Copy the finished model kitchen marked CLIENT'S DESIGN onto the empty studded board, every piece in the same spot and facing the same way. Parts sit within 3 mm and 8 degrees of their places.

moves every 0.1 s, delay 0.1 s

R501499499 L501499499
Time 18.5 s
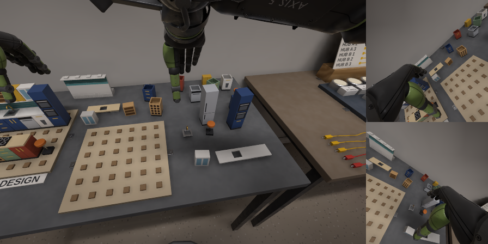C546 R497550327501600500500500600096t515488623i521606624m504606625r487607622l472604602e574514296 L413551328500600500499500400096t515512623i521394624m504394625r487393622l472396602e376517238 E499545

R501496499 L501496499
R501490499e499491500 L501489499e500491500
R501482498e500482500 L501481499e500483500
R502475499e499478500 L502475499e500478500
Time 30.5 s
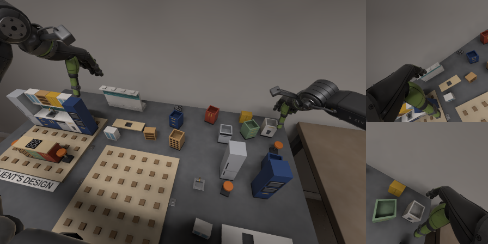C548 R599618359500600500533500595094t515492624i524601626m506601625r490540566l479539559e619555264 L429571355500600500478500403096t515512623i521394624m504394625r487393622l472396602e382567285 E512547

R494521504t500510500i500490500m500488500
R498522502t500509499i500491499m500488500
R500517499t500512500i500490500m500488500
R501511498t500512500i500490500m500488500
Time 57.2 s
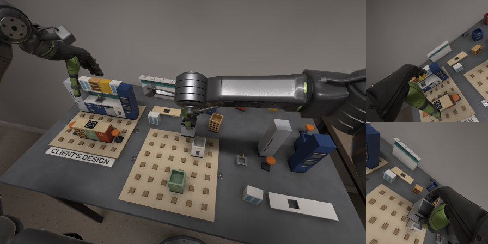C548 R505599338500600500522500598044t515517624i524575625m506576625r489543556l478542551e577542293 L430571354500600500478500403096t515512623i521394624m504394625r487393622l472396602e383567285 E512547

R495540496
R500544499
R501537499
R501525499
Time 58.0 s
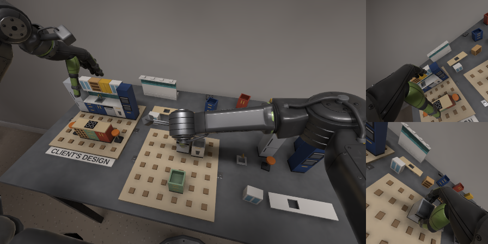C548 R502622337500600500522500598044t515517624i524575625m506576625r489543556l478542551e571555295 L430571354500600500478500403096t515512623i521394624m504394625r487393622l472396602e383567285 E512547

hold
hold
R502498499
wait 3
R502499499
R503500499
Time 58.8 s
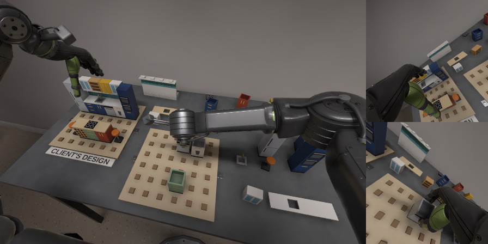C548 R503622337500600500522500598044t515517624i524575625m506576625r489543556l478542551e571555295 L430571354500600500478500403096t515512623i521394624m504394625r487393622l472396602e383567285 E512547

R504502498
R505502498
R504502499
R502503499
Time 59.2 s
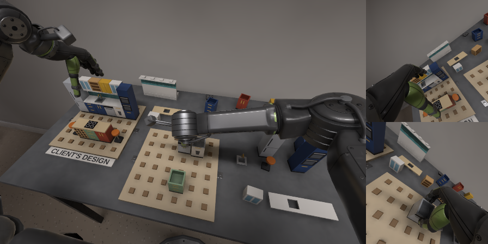C548 R504623336500600500522500598044t515517624i524575625m506576625r489543556l478542551e573555295 L430571354500600500478500403096t515512623i521394624m504394625r487393622l472396602e383567285 E512547

R501504499
R501504498
R501504498
R501503499
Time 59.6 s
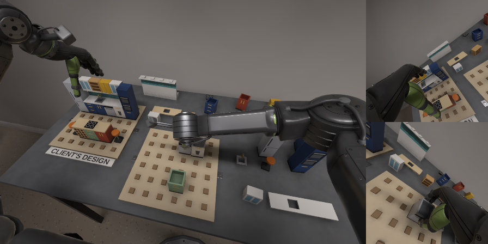C548 R504625337500600500522500598044t515517624i524575625m506576625r489543556l478542551e573556295 L430571354500600500478500403096t515512623i521394624m504394625r487393622l472396602e383567285 E512547

R501502499
hold
hold
Rt500510499i500495500m500495499
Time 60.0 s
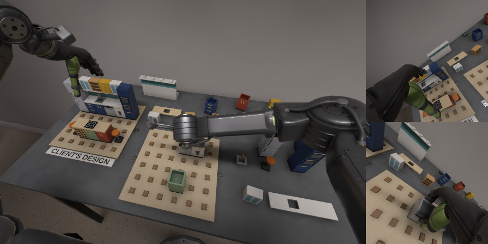C548 R504626337500600500522500598044t515517624i524575625m506575625r489543556l478542551e573557295 L430571355500600500478500403096t515512623i521394624m504394625r487393622l472396602e383567285 E512547

R501499499t500499500i500499500m500499500
Rt500498500i500502500m500502500
Rt500496500i500504500m500504500
Rt500494500i500507500m500507500r500499502l500499501
Rt500495500r501496504l501498505
Rt500498500r500499505l501499504
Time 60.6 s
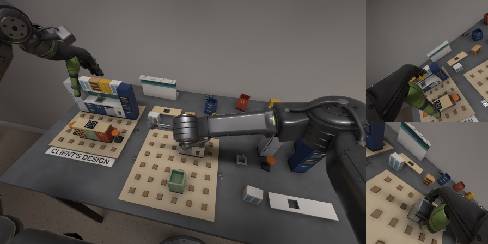C548 R504626337500600500522500598055t515511625i524581626m506581625r490543557l478541551e573557295 L430571355500600500478500403096t515512623i521394624m504394625r487393622l472396602e383567285 E512547

R500496498t500496500i500505500m500505500r500499503l501498504
R500485498t500492500i500509500m500509500r500501504l500499504
R502474500r500500504l500499504
R509469506
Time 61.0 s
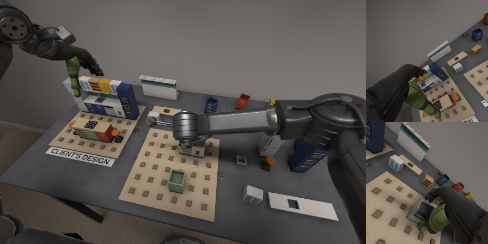C548 R504622336500600500522500598069t515505625i524589626m506589626r490541562l478539557e573555295 L430571354500600500478500403096t515512623i521394624m504394625r487393622l472396602e383567285 E512547

R518469514r500500502l501500502
R530479523r500500502
R538490530501501501500
R542496533r500499501
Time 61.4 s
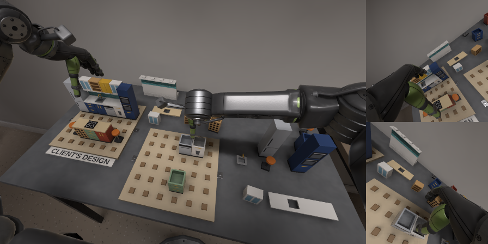C548 R514612345500600500522500598075t515502624i524592626m506592625r490541565l479539560e579548293 L430571355500600500478500403096t515512623i521394624m504394625r487393622l472396602e383567285 E512547

R543497532500501500500
R544496530500502500500
R545496528501502500500
R547496526501502500500
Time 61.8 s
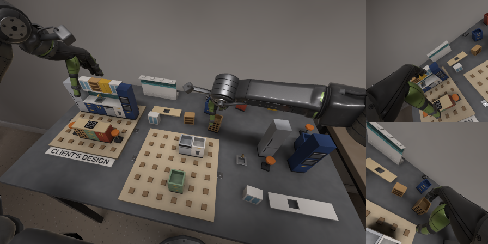C548 R533611359500600500524500597075t515502624i524592626m506592625r490540566l479539560e589548289 L430571354500600500478500403096t515512623i521394624m504394625r487393622l472396602e383567285 E512547

R549497522
R550497518501502500500
R552497513501503500500
R553496507
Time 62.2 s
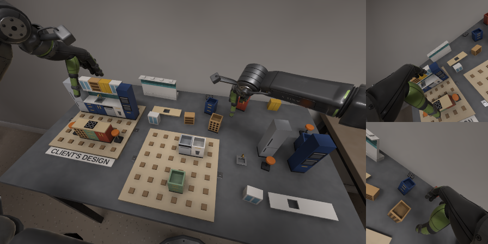C548 R554610368500600500527500596075t515502624i524592626m506592625r490540566l479539560e596549285 L430571354500600500478500403096t515512623i521394624m504394625r487393622l472396602e382567285 E512547

R554496501500502500500
R553496494500503500500
R552496489
R551497483501502500500
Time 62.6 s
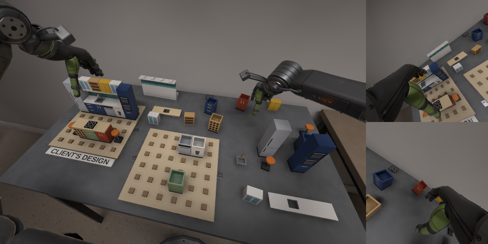C548 R578609368500600500530500595075t515502624i524592626m506592625r490540566l479539560e606549278 L429571354500600500478500403096t515512623i521394624m504394625r487393622l472396602e382567285 E512547

R550497478
R549497475500502500500
R547497473
R545497471500501500500
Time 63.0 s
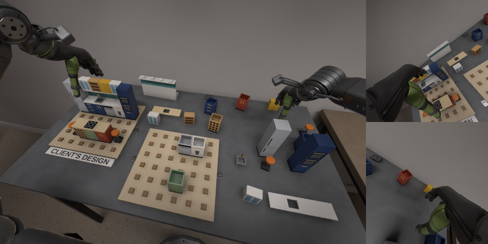C548 R599608359500600501533499594075t515502624i524592626m506592625r490540566l479539560e618549265 L429571354500600500478500403096t515512623i521394624m504394625r487393622l472396602e382567285 E512547

R544497469500501500500
R543498467500502500500
R540501468
R532511475
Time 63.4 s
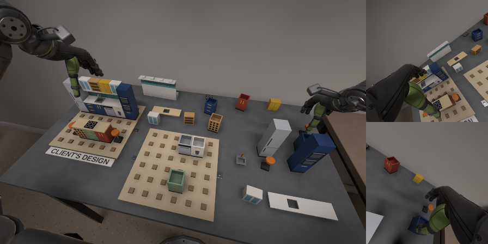C548 R618608345500600501535499594075t515502624i524592626m506592625r490540566l479539560e628550248 L429571355500600500478500403096t515512623i521394624m504394625r487393622l472396602e382567285 E512547

R522522482
R511527491
R503524497
R499514499
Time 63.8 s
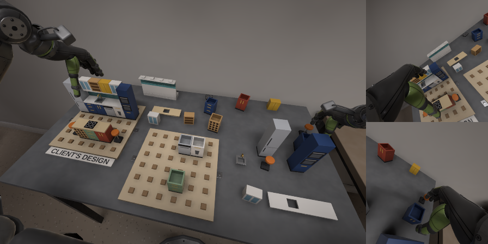C548 R626617339499600501535500594075t515502624i524592626m506592625r490540566l479539560e630553240 L429571355500600500478500403096t515512623i521394624m504394625r487393622l472396602e382567285 E512547

hold
hold
R500498499
R500500500t500504500i500496500m500495500
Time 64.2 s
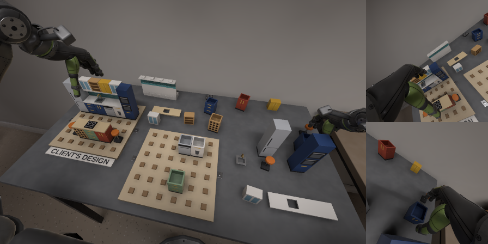C548 R626620339500600501535500594075t515502624i524592626m506592625r490540566l479539560e630554241 L429571355500600500478500403096t515512623i521394624m504394625r487393622l472396602e382567285 E512547

R500507500
R499515500499500499500t500504500i500496500m500495500
R499518500t500501500i500499500m500499500
R499516500t500506500i500497500m500497500r500500499l500500499
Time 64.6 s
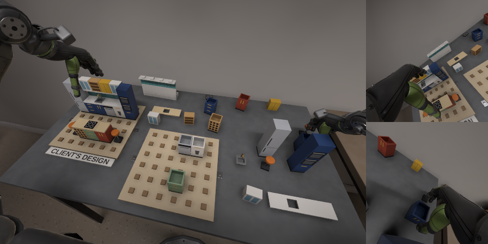C548 R626624339500600499535500594067t515506624i524588626m506587625r490540566l479539560e630556242 L429571355500600500478500403096t515512623i521394624m504394625r487393622l472396602e382567285 E512547

R500512499t500502500i500498500m500499500r500500501l500501500
R500507499t500507500i500496500m500496499r500500499l500500499
R500502499t500499500i500499500m500501500r500500501l500500501
Rt500499500i500501500m500501500
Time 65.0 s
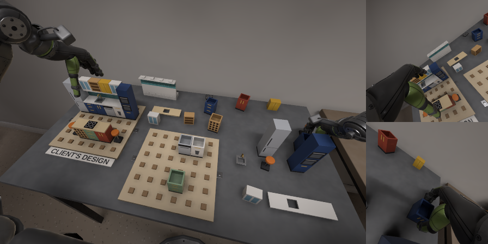C548 R626629340500600500535500594059t515510625i524584626m506584625r490540566l479539559e629558243 L429571355500600500478500403096t515512623i521394624m504394625r487393622l472396602e382567285 E512547

Ri500501500
Ri500501500
hold
hold
hold
R499499499
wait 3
Rt500512500i500488500m500488500
hold
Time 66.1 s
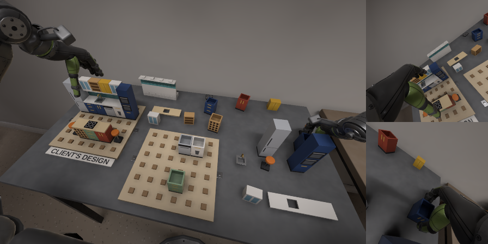C548 R626629340500600500535500594062t515508625i524585626m506586625r490540567l479539560e629558243 L429571355500600500478500403096t515512623i521394624m504394625r487393622l472396602e382567285 E512547

Rt500511500i500489500m500489500
Rt500503499i500500499m500499499r500500499l500500499
Rt501512498i499497499m500497498r500500497l501500497
Rt502519496i499493498m500493497
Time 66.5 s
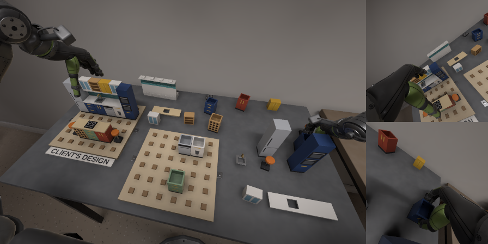C548 R626629340500600500535500594046t515516625i524577625m506577625r490540566l478539560e629558243 L429571355500600500478500403096t515512623i521394624m504394625r487393622l472396602e382567285 E512547

Rm500492498r500500497
Rt501519497i499489499m500489498r500500497l501500497
Rr500500497
Rr500500497
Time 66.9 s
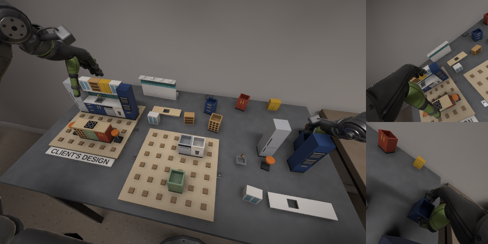C548 R626629340500600500535500594044t515518624i524576625m506576625r490540562l479539556e629558243 L429571355500600500478500403096t515512623i521394624m504394625r487393622l472396602e382567285 E512547

Rt501520496r500500497l500500498
R500492499e500494501
R499480499i499490498r500501497l500500498
R496465501
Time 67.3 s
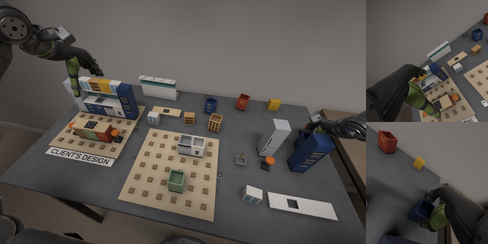C548 R626627339500600500535500594044t515517624i524576626m506576625r490540559l479539553e629557243 L429571355500600500478500403096t515512623i521394624m504394625r487393622l472396602e382567285 E512547

R491455503
R482452508r499501499l500501499
R473457513
R464465518500499500500
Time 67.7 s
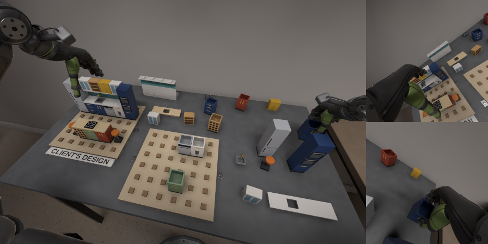C548 R620609343501600500535500594044t515517624i524576625m506576625r490541557l479540552e630551243 L429571355500600500478500403096t515512623i521394624m504394625r487393622l472396602e382567285 E512547

R458474520r500501499l500501499
R454483521499499500500e483488532
R452489521
R451495519500499500500
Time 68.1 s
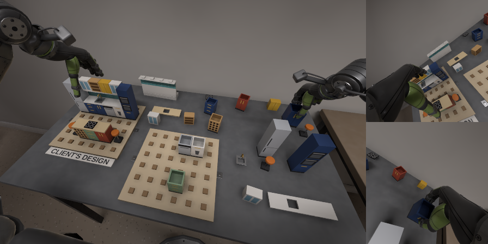C548 R602599352501600499534501594044t515517624i524576625m506576625r490542556l478541551e624546255 L429571355500600500478500403096t515512623i521394624m504394625r487393622l472396602e382567285 E512547

R450499517501498500500
R449501514
R448501511500498500500
R447501507500498501500
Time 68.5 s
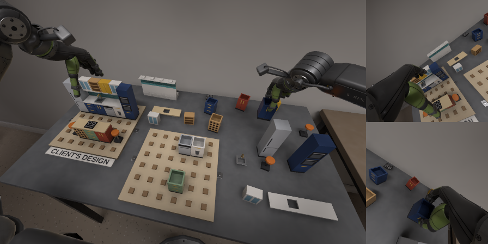C548 R579599360501600500532500595044t515517624i524576625m506576625r490542556l478541551e615545269 L429571355500600500478500403096t515512623i521394624m504394625r487393622l472396602e382567285 E512547

R448501502500498501500
R448501496500498500500
R448501490500498500500
R450501484501498500500
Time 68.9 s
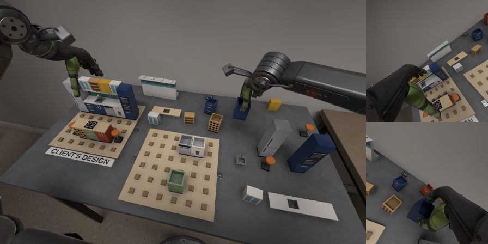C548 R556600360501600499529500596044t515517624i524576625m506576625r490542556l478541551e604544279 L429571354500600500478500403096t515512623i521394624m504394625r487393622l472396602e382567285 E512547

R451501479501498500500
R453501475500498501500
R455501471
R458501468500499500500
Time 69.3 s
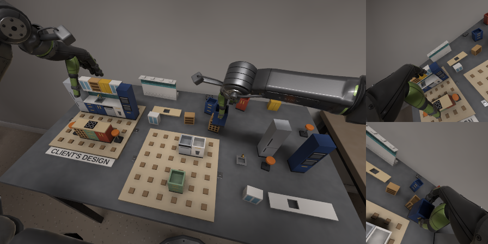C548 R534601351500600500526500597044t515517624i524576625m506576625r490542556l478541551e595544285 L429571354500600500478500403096t515512623i521394624m504394625r487393622l472396602e382567285 E512547

R459501465500498500500
R460501463
R462501462499499500500
R464501461499499500500
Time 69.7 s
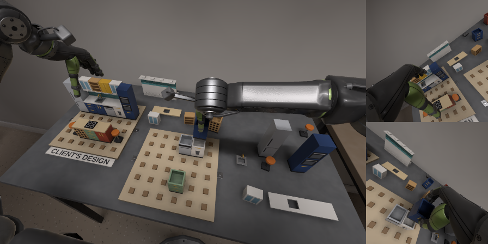C548 R515602336500600501524499597044t515517624i524576625m506576625r490542556l478541551e586543290 L430571354500600500478500403096t515512623i521394624m504394625r487393622l472396602e383567285 E512547

R466501461500499500500
R470500465500499500500
R477500473
R487500483
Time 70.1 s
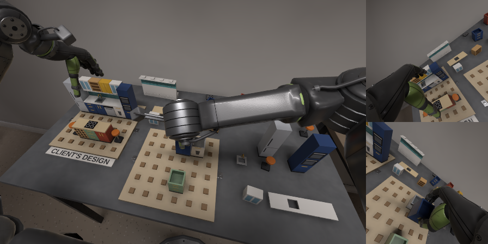C548 R501602321500600501523499597044t515517624i524576625m506576625r490542556l478541551e574543294 L430571355500600500478500403096t515512623i521394624m504394625r487393622l472396602e383567285 E512547

R495499492
hold
hold
hold
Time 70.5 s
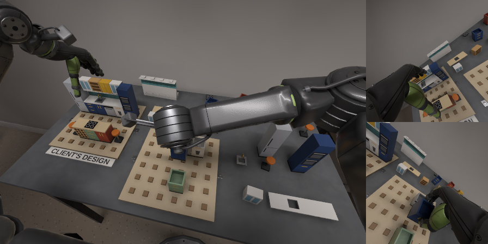C548 R498603318500600500523500597044t515517624i524576625m506576625r490542556l478541551e570543295 L430571355500600500478500403096t515512623i521394624m504394625r487393622l472396602e383567285 E512547

R501499499
hold
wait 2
R502499498 B504503500
Rt500520496i500491499r500501499l500501500 B514509500
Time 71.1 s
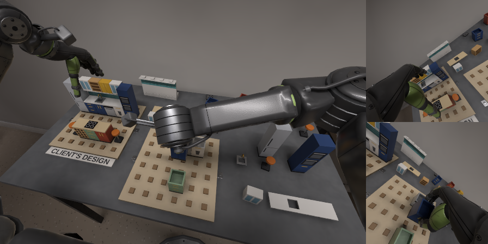C548 R499603318500600500523500597044t515517624i524576625m506576625r490542556l478541551e570543295 L430571355500600500478500403096t515512623i521394624m504394625r487393622l472396602e383567285 E512547

R500500501 B526517500
B535523500
B537525500
B532522500
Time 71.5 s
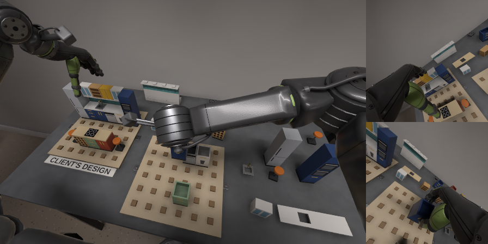C548 R498603319500600501523499597044t514518624i524576626m506576625r490543556l478542551e570543294 L429571355500600500478500403096t515512623i521394624m504394625r487393622l472396602e383567284 E512547

B521514500
hold
hold
hold
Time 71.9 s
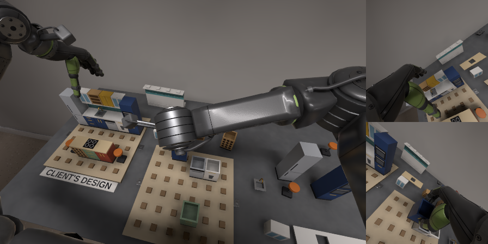C548 R500603316500600500523500597044t514518624i524576626m506576625r490543556l478542551e572542292 L431571353500600499478499403096t515512623i521394624m504394625r487393622l472396602e384566282 E512547

hold
Rt502520496i499491498
hold
hold
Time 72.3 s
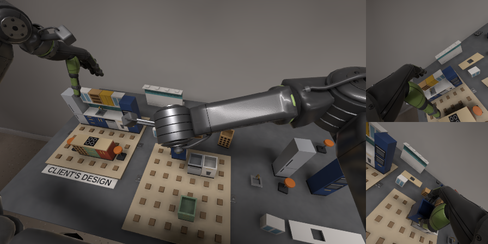C548 R499603319500600500523500597044t514518624i524576625m506576625r490543556l478542551e570543295 L429571355500600500478500403096t515512623i521394624m504394625r487393622l472396602e383567285 E512547

L502497496
hold
hold
R500510499
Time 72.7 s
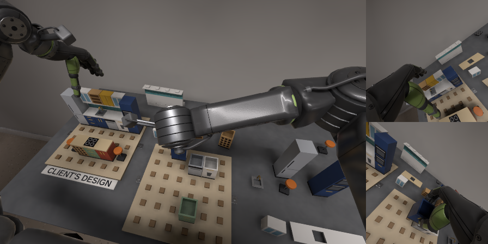C548 R499603318500600500523500597044t514518624i524576625m506576625r490543556l478542551e570543295 L430571354500600500478500403096t515512623i521394624m504394625r487393622l472396602e383567285 E512547

R500522500
R500532499
R501536498t503520496
R501531497
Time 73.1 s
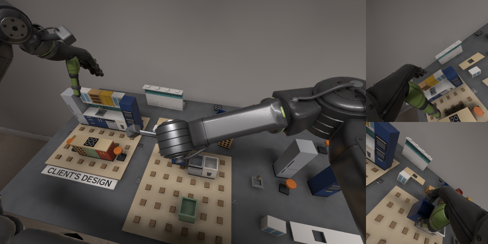C548 R499614318500600500523500597044t514518624i524576625m506576625r490543556l478542551e569547295 L430571355500600499478500403096t515512623i521394624m504394625r487393622l472396602e383567285 E512547

R501522497
R501511498
hold
hold
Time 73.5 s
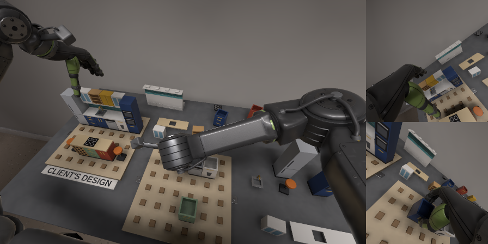C548 R499622317500600500523500597044t516517625i524576625m506576625r490543556l478542551e568553296 L430571354500600500478500403096t515512623i521394624m504394625r487393622l472396602e383567285 E512547

hold
hold
hold
R501498499
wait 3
R501499499
R503500499500499500500
R505501499
R505501499499499499500
